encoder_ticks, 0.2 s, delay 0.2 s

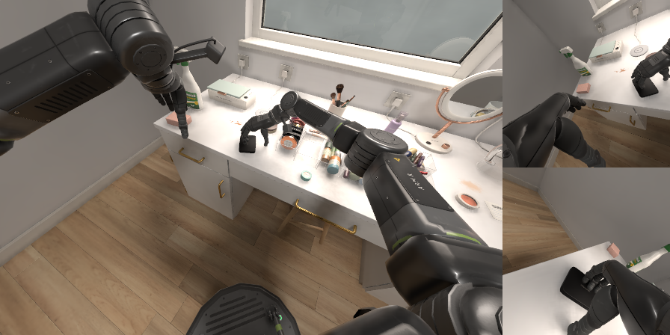R joints 87 34 -82 48 122 -60 -71, 675 -216 25, 11 11 -99, 33 93 14, 69, tips 15 -10 122, 22 78 127, 4 70 126, -13 71 123, -28 100 104. L joints 107 19 -73 94 62 -98 69, 558 18 250, 0 0 -100, -100 0 0, 96, tips 15 12 123, 21 -106 124, 4 -106 125, -13 -107 122, -28 -104 102. Torso joints 180. Camera 158 -26 507, 60 -22 -76, -29 -96 5
3037,2436,1120,2594,3435,1368,1237,69,15,-10,122,22,78,127,4,70,126,-13,71,123,-28,100,104,3263,2259,1220,3116,2755,933,2835,96,15,12,123,21,-106,124,4,-106,125,-13,-107,122,-28,-104,102,180

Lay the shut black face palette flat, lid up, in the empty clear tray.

3072,2518,1057,2777,3330,1538,1580,96,15,-19,119,21,114,119,4,113,121,-13,113,117,-28,111,98,3264,2259,1220,3118,2755,932,2836,96,15,12,123,21,-106,124,4,-106,125,-13,-107,122,-28,-104,102,180
